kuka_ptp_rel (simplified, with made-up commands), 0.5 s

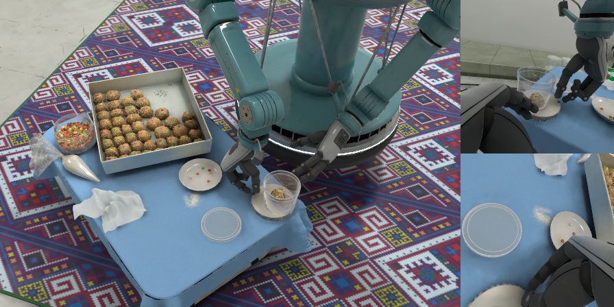R joints 34 5 -49 61 3 -71 141, 427 -93 32, 4 45 -89, -7 -89 -45, 0, tips 15 35 124, 16 58 125, 7 44 75. L joints 15 4 -51 42 29 32 40, 318 -14 39, 12 -77 -63, -99 -15 0, 92, tips 15 7 124, 21 -100 125, 4 -100 125. Torso joints 23. Camera 1102 39 851, -67 -18 -72, -28 96 2

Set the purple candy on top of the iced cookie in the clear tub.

R: PTP_REL {A1 0.32, A2 -0.50, A3 0.02, A4 -1.51, A5 0.12, A6 0.86, A7 -0.40}
R: GRIP(0.7)
L: GRIP(91.7)
